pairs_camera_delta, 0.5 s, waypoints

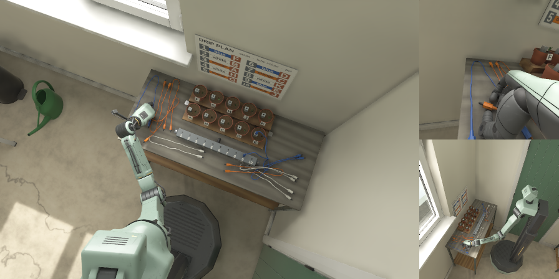R -356 -149 1609, -24 -5 97, 76 -63 15, 12, tips 23 34 128, 23 79 130, 8 52 90, -14 48 80. Base. Camera 1519, 0 -24 -97

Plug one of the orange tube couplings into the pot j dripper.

position x=+0 y=+1 z=+4 rotation rx=-0.1 ry=+0.1 rz=+0.0 grip=-6 thumb thumb_x=-1 thumb_y=+4 thumb_z=+1 index index_x=+0 index_y=-4 index_z=+1 middle middle_x=+0 middle_y=+0 middle_z=+0 ring ring_x=+0 ring_y=+0 ring_z=+0 | base forward=+0 left=+0 turn_left=+0.0
